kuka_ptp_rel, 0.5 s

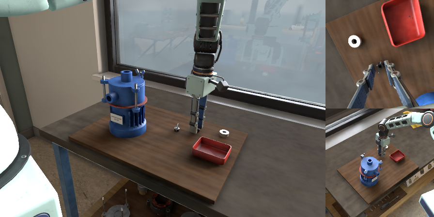R joints 7 69 34 71 -41 52 -65, 631 132 42, 1 1 -100, -98 -18 -1, 30. Torso joints 438. Base. Camera 58 -273 423, 64 64 -42, 72 -69 4

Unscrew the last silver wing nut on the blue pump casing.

PTP_REL {A1 -4.29, A2 -12.61, A3 -5.00, A4 2.99, A5 12.27, A6 4.99, A7 35.71}
GRIP(35.9)
